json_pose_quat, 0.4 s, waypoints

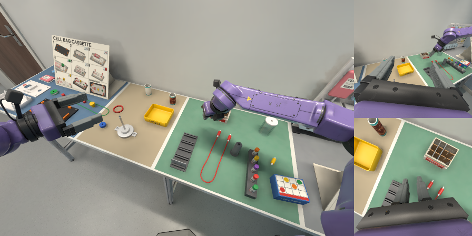R 567 -199 124, 42 4 -90, 11 -99 0, 23. L 484 212 303, 59 -79 -16, -81 -57 -13, 94. Base. Camera 128 -9 624, 66 -8 -75, -11 -99 0
{"right": {"position": [0.567, -0.199, 0.124], "rotation": [0.010, -0.974, -0.055, -0.218], "gripper": 0.023}, "left": {"position": [0.484, 0.212, 0.303], "rotation": [0.253, 0.656, -0.388, 0.596], "gripper": 0.094}, "base": [0.000, 0.000, 0.000]}

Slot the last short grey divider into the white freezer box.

{"right": {"position": [0.469, -0.104, 0.118], "rotation": [0.068, -0.927, -0.307, -0.204]}}
